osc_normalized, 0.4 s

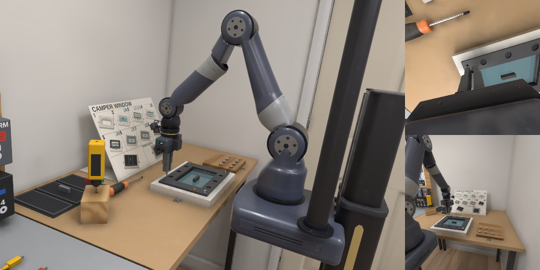R 459 16 84, -1 -1 -100, 1 -100 1, 8. Base. Camera -28 899 481, 37 -90 -25, -91 -40 11

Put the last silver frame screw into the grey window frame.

[0.004, 0.063, -0.054, 0.000, 0.000, 0.000, 1.00, 0.000, 0.000, 0.000]
